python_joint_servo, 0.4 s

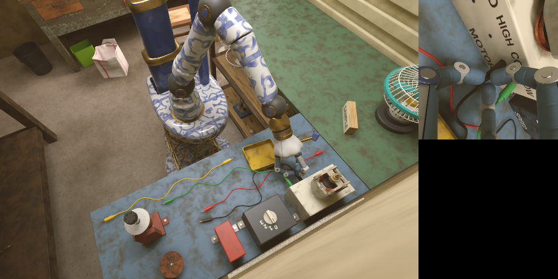R joints -64 22 -43 117 -13 7 96, 579 193 46, 68 5 -73, 43 -84 34, 9, tips 0 -13 132, 10 6 131, -10 6 132. Torso joints 403. Base. Camera 713 -155 775, -47 18 -86, 45 89 -7
arm.servo_j([-1.121, 0.380, -0.758, 2.037, -0.222, 0.118, 1.681])
arm.gripper.move(0.009)
arm.move_thumb(0.000, -0.013, 0.132)
arm.move_index(0.010, 0.006, 0.131)
arm.move_middle(-0.010, 0.006, 0.132)
torso.move(0.403)
base.move(0.000, 0.000, 0.000)

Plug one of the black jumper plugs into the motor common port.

arm.gripper.move(0.018)
arm.move_thumb(0.000, -0.016, 0.133)
arm.move_index(0.014, 0.008, 0.133)
arm.move_middle(-0.015, 0.008, 0.133)
